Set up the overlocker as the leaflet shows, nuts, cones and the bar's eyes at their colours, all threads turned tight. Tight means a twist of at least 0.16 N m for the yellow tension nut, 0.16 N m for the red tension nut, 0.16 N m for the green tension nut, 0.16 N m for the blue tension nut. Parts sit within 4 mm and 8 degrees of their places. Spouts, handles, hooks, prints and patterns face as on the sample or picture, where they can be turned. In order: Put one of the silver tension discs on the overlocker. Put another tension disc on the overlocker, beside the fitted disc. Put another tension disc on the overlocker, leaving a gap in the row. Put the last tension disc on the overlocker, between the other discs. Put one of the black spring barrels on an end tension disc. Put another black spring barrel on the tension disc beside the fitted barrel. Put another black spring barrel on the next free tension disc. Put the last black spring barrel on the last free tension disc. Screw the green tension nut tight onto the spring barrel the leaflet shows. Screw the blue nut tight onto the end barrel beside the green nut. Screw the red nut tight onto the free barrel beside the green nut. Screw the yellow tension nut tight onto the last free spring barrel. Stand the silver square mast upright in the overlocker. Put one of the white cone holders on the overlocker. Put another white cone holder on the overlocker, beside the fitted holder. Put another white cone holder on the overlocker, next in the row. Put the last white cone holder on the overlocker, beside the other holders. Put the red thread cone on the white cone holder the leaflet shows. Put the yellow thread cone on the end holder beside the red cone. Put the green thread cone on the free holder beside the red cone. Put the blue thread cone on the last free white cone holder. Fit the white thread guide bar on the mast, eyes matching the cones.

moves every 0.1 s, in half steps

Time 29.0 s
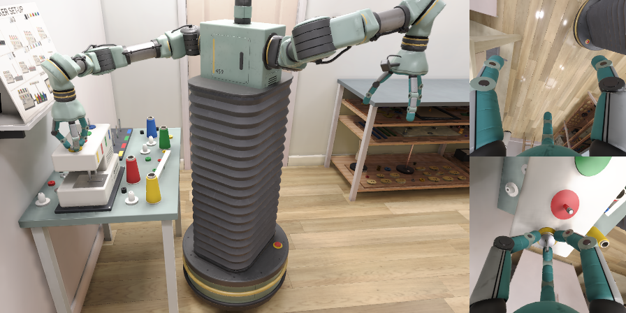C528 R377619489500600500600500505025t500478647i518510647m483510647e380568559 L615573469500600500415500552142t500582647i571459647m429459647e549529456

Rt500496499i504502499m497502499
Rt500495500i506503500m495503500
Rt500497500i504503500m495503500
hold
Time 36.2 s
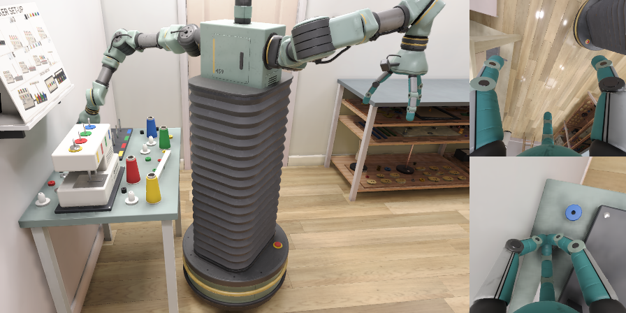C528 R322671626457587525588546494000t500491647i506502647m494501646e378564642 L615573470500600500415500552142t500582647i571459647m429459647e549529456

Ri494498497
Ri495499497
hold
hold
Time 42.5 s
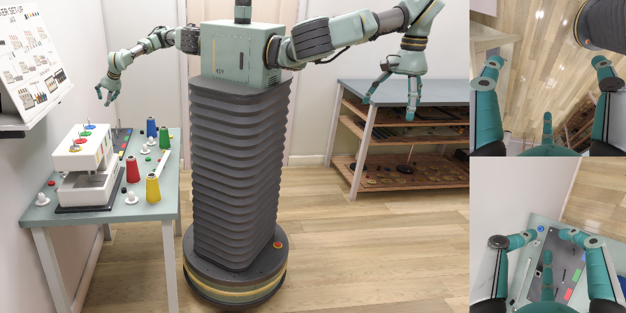C528 R346634646457586525588546493041t500472647i525515647m476514647e416563681 L615573470500600500415500552142t500582647i571459647m429459647e548530456

Re526580500
Re525586494
Re522584489
Re521588483
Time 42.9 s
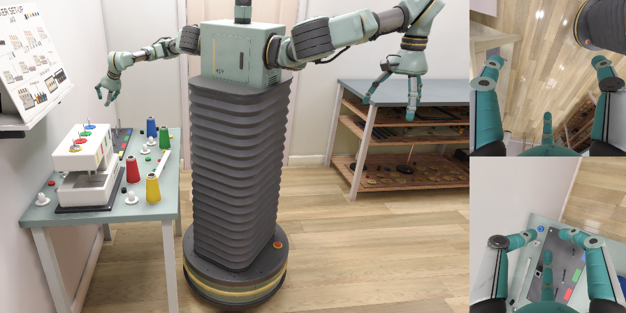C528 R346634646456586525588547493041t500472647i525515647m476514647e421577681 L615572470500600500415500552142t500582647i571459647m429459647e548530456

Re519586479
Re513568480
hold
hold
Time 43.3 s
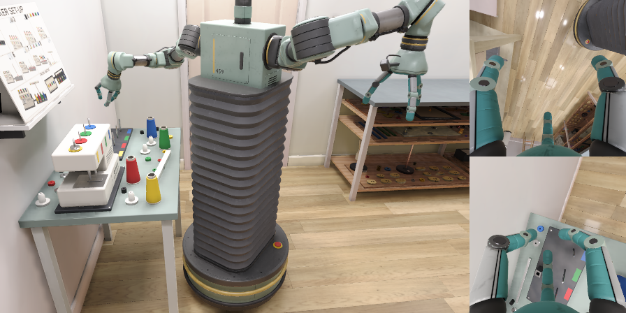C528 R346634646457586525588546493041t500472647i525515647m476514647e423588678 L615572470500600500415500552142t500582647i571459647m429459647e548530456

hold
hold
R502500500 L502500502
R502508500e498510500 L502510502e498512500
R502524500e498526500 L502526502e498528500
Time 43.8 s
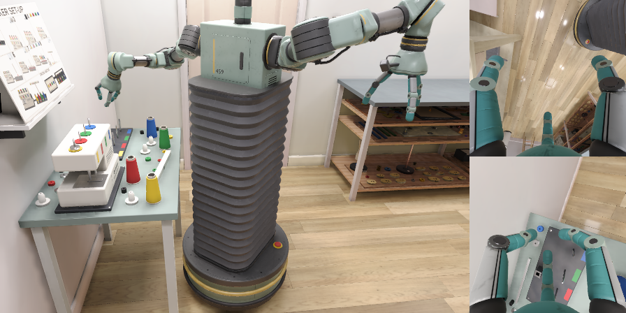C528 R346635646456586525588547493041t500472647i525515647m476514647e423589678 L615573470500600500415500552142t500582647i571459647m429459647e548530456

R502544502e498546498 L502546500e498548500
R502560502e500558498 L502560500e498562498
R502564502e500560498 L502564500e500566498
R502562500e498558498 L502562502e500564498
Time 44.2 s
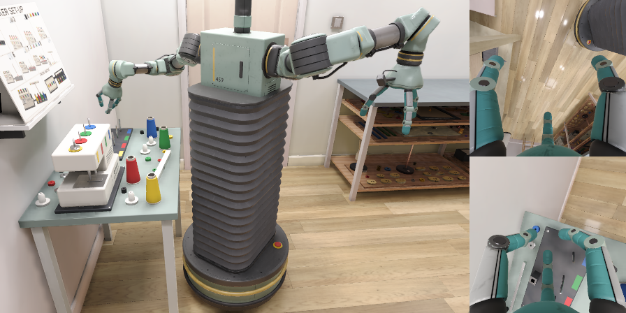C528 R346645646457586525588546493041t500472647i525515647m476514647e424597678 L615583470500600500415500552142t500582647i571459647m429459647e548539456

R502554500e498554500 L502556502e500558500
R502552500e498554500 L502554502e500556500
R500550500e498554500 L502552500e500554500
R500548500e498552500 L502550500e500552500
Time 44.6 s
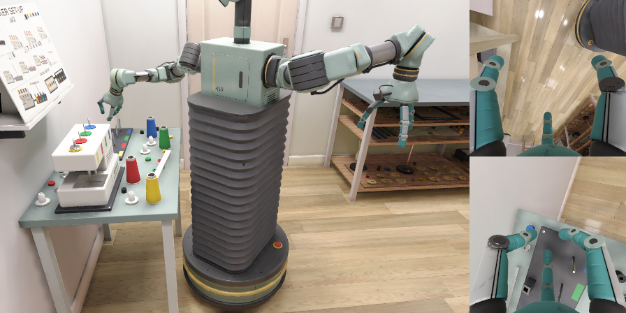C528 R346654646456586525588547493041t500472647i525515647m476514647e424606678 L615592470500600500415500552142t500582647i571459647m429459647e548548456

R500542502e496550499 L502542500e500546502
R502528502e496540501 L502528502e499532504
hold
hold
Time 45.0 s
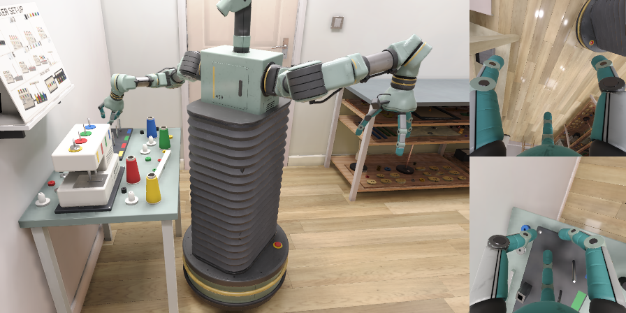C528 R346659646456586525588547493041t500472647i525515647m476514647e423613678 L615597470500600500415500552142t500582647i571459647m429459647e548554456

hold
hold
L502502500
hold
R500500500498502500500
